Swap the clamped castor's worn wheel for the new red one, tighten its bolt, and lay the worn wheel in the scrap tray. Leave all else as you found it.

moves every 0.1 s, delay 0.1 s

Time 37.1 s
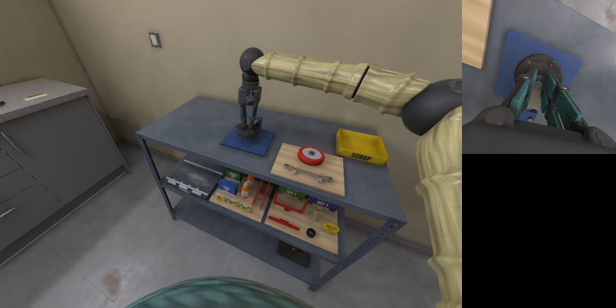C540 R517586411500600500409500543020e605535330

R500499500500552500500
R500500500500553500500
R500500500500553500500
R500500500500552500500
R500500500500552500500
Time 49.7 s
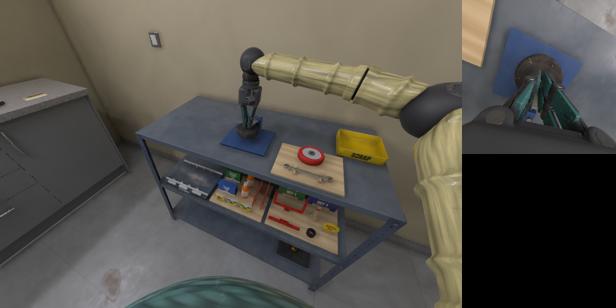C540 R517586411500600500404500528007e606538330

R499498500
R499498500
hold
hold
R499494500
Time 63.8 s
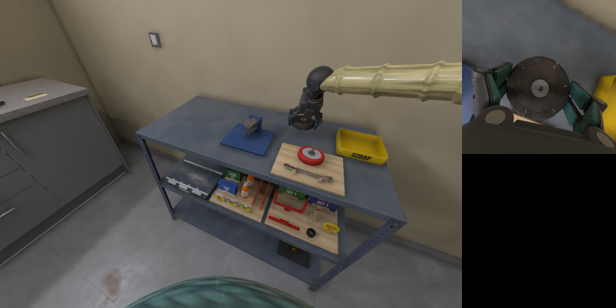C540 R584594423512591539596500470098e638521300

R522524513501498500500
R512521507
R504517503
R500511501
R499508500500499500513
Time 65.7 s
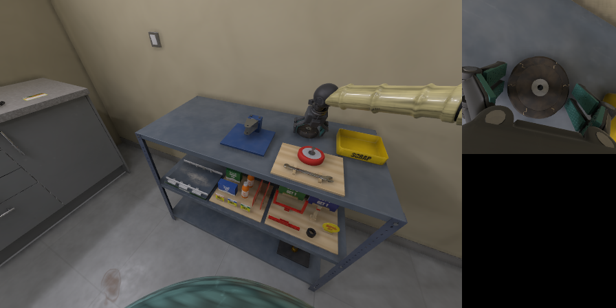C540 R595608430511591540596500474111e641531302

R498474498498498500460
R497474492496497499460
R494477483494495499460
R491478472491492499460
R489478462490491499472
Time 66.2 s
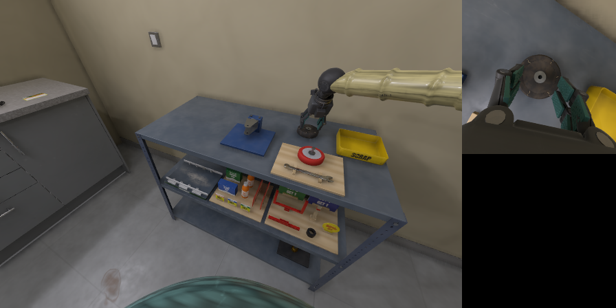C540 R593596424509594534598498480063e641525299

R487481455489491500500
R485484452489490501500
R485489451489490501500
R485491451489490501500e511496483
R486494454489491501500e510499486
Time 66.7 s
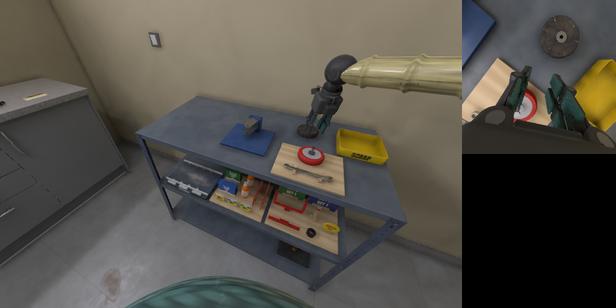C540 R586587399504598517600496499038e646519289

R488498459490491501500
R490502467491492502500
R492504475493494502500
R495506485494495501500
R497507492496497501500
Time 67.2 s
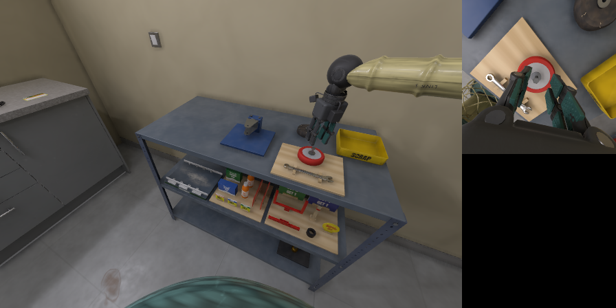C540 R580587381501600503599499514038e650519283

R498505497498499501500
hold
hold
hold
R499504500500501500484
R500509500500502500500
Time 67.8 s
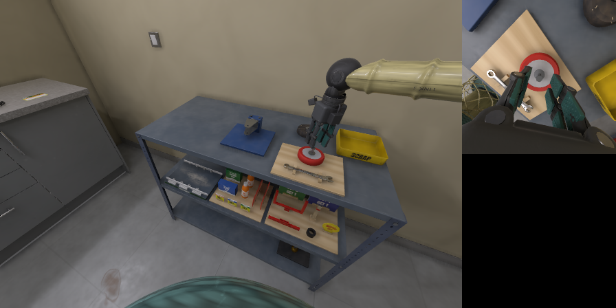C540 R580589380500600500599500516038e651520284

R500512501500503500500
R500513501
R500511500500501500500
R500507500
R499503500
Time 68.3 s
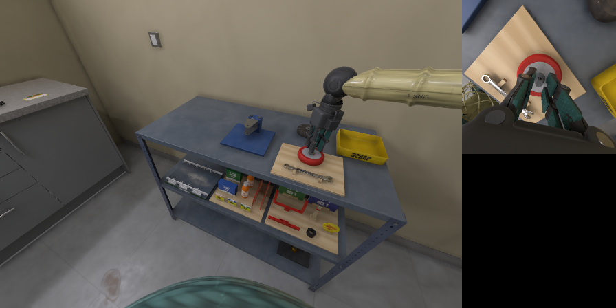C540 R580595380500600500599500513022e651522285

R499501500
hold
R500500500500500500478
hold
hold
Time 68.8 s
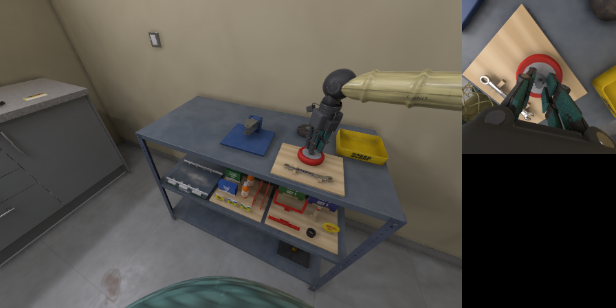C540 R580596380500600500599500513021e651522285

hold
hold
hold
R499494500
R499487500
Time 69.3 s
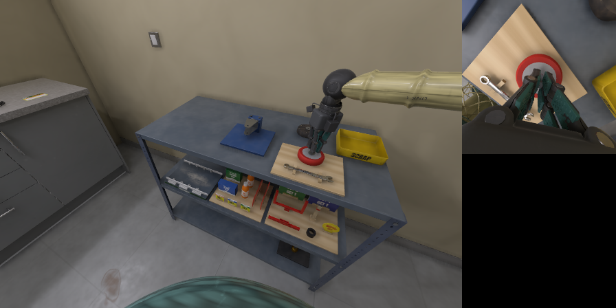C540 R580596380500600500599500513007e651522285

R500480500
R500476501
R501478506
R503483514
R508487526
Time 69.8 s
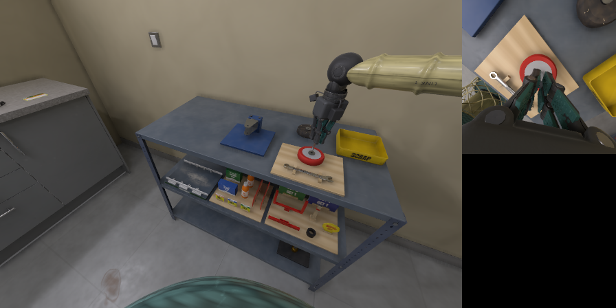C540 R581584383499600500599501513007e649518285

R511489537
R513491545e483505527
R514494550e480508530
R515498552e477509532
R515501551e476510532
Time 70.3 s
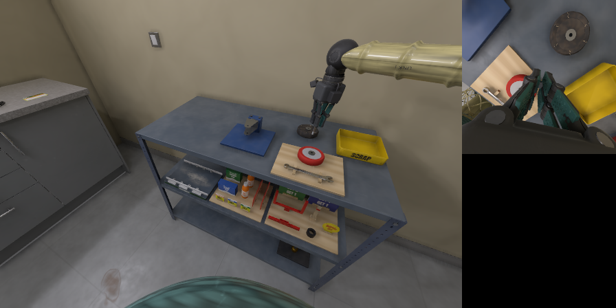C540 R587580404499600499599501513007e641520295

R514505548e477512531
R513508543
R510511534
R507512525
R504511514
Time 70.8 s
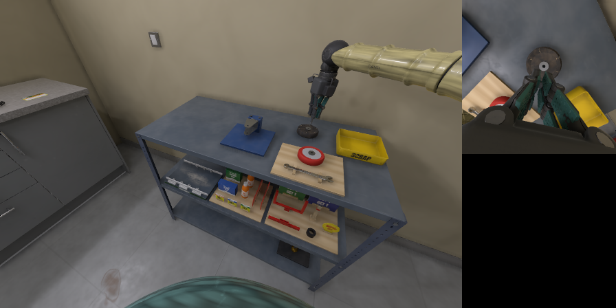C540 R594584428499600499599501512007e627528313

R502509506501500499500
R501504502
R500501500
hold
hold
R500503500
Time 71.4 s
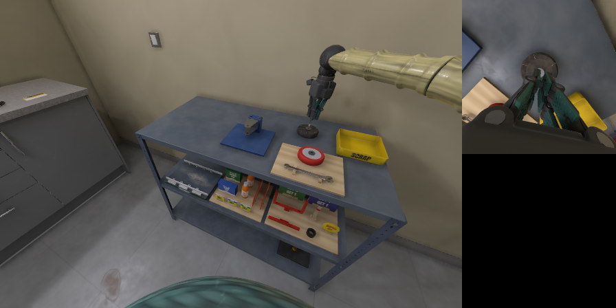C540 R595587430500600500599500512007e627529314

R500506500
R500508500
R500508500
R500509500
R499510500
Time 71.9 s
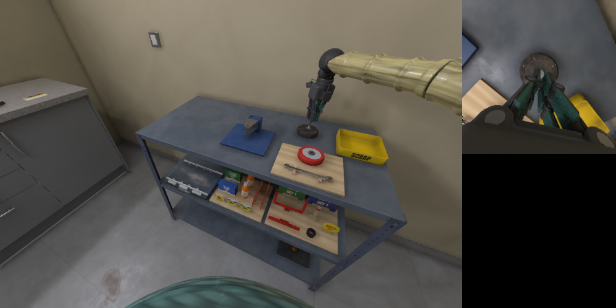C540 R595590430500600500599500512007e628531314

R499513500
R500514500
R500511500
R499507499
R499503499
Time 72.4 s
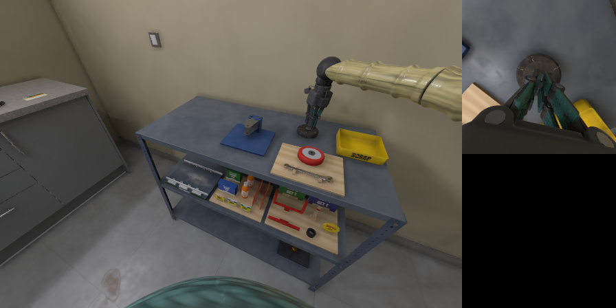C540 R595597430500600500599500512007e628533315

hold
hold
R500500500500500500524
hold
hold
